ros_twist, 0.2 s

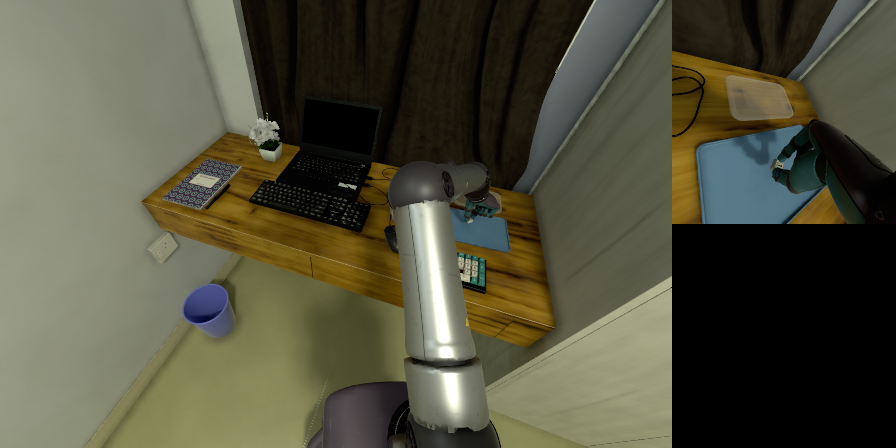R 658 -281 44, -2 2 -100, 44 -90 -2, 2, tips 15 33 125, 16 57 127, 6 44 68, -10 40 60, -21 39 55. Base. Camera 23 155 694, 68 1 -74, 1 -100 0

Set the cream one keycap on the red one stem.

twist: {linear: {x: -0.138, y: 0.059, z: 0.021}, angular: {x: 0.12, y: 0.14, z: 1.57}}
gripper: {position: 0.000}
thumb: {thumb_x: 0.000, thumb_y: 0.000, thumb_z: 0.000}
index: {index_x: 0.000, index_y: 0.000, index_z: 0.000}
middle: {middle_x: 0.000, middle_y: 0.000, middle_z: 0.000}
ring: {ring_x: 0.000, ring_y: 0.000, ring_z: 0.000}
little: {little_x: 0.000, little_y: 0.000, little_z: 0.000}
cmd_vel: {linear: {x: 0.000, y: 0.000}, angular: {z: 0.00}}
